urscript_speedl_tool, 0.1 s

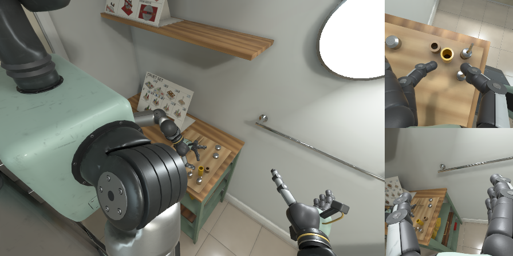R 323 459 257, 32 21 92, 90 25 -37, 126, tips 0 -75 145, 23 74 147, 0 74 147, -23 74 147. L 42 752 546, 56 79 -24, -43 3 -90, 39, tips 0 29 145, 23 -101 131, 0 -27 147, -23 -103 129. Base. Camera 851, 3 68 73, 100 -4 0

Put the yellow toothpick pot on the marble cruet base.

speedl(in_tool([0.000, 0.000, 0.000, 0.00, 0.00, 0.00]), a=5) # right
rq_move(0) # right
set_thumb([0.000, 0.000, 0.000]) # right
set_index([0.000, 0.000, 0.000]) # right
set_middle([0.000, 0.000, 0.000]) # right
set_ring([0.000, 0.000, 0.000]) # right
speedl(in_tool([-0.001, -0.012, 0.087, 0.00, 0.00, 0.00]), a=5) # left
rq_move(176) # left
set_thumb([0.000, 0.000, 0.000]) # left
set_index([0.000, 0.000, 0.000]) # left
set_middle([0.000, 0.000, 0.000]) # left
set_ring([0.000, 0.000, 0.000]) # left
set_base([0.000, 0.000, 0.00])
